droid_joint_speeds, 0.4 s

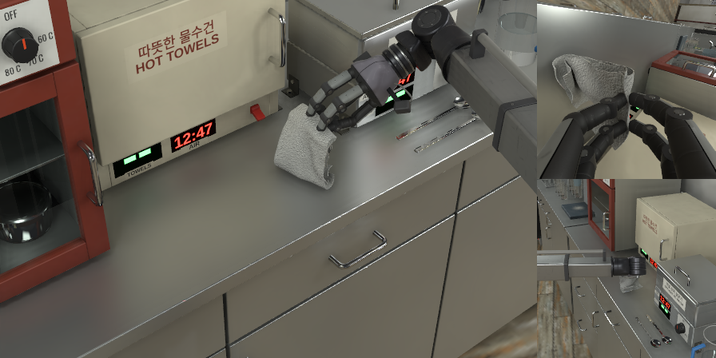R joints -26 149 147 59 -92 -107, 645 530 985, -41 75 -52, -48 30 82, 0, tips 18 -6 147, 18 9 148, -18 9 148, -18 -7 148. Torso joints 782. Camera -611 442 1908, 76 11 -64, 14 -99 -1

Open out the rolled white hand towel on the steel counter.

[0.06, 0.030, 0.030, 0.65, -0.40, 0.26, 1.00, 0.000, 0.000, 0.000, 0.000, 0.000, 0.000, 0.000, 0.000, 0.000, 0.000, 0.000, 0.000, 0.000]
